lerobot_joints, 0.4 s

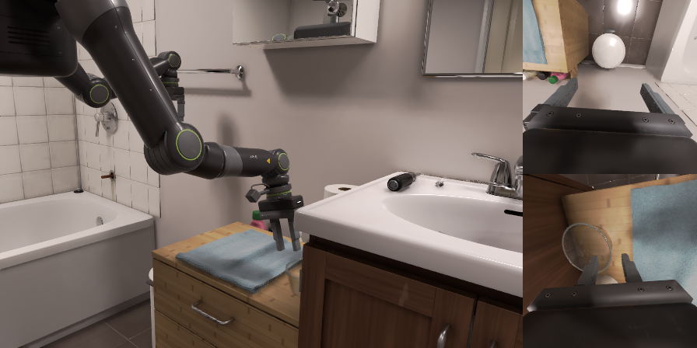R joints 19 17 62 0 -81 -1, 506 -408 103, 0 -28 -96, 0 96 -28, 40. L joints 49 11 68 14 -115 8, 641 234 363, 0 0 -100, 0 100 0, 110. Torso joints 775. Camera -243 -932 479, 75 62 -21, 64 -77 3
{"right_j1.pos": 19.0, "right_j2.pos": 16.6, "right_j3.pos": 62.3, "right_j4.pos": 0.4, "right_j5.pos": -81.1, "right_j6.pos": -0.6, "right_grip.pos": 36, "left_j1.pos": 48.5, "left_j2.pos": 11.3, "left_j3.pos": 68.3, "left_j4.pos": 13.6, "left_j5.pos": -115.5, "left_j6.pos": 8.3, "left_grip.pos": 100, "t1.pos": 775.1}

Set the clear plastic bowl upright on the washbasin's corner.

{"right_j1.pos": 22.1, "right_j2.pos": 17.7, "right_j3.pos": 49.1, "right_j4.pos": 5.2, "right_j5.pos": -71.3, "right_j6.pos": -2.8, "right_grip.pos": 36, "left_j1.pos": 48.5, "left_j2.pos": 11.3, "left_j3.pos": 68.2, "left_j4.pos": 13.6, "left_j5.pos": -115.4, "left_j6.pos": 8.3, "left_grip.pos": 100, "t1.pos": 775.1}
